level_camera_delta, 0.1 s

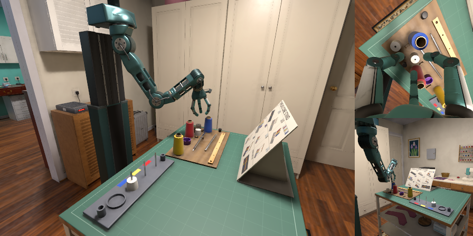R 154 306 1010, 19 98 -4, -2 -4 -100, 49, tips 0 -33 153, 28 16 152, -29 17 153. Base. Camera 452, 0 32 95, 100 0 0

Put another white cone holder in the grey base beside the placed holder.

R496511534501481499500t500500500i499500500m500500500 B500500500
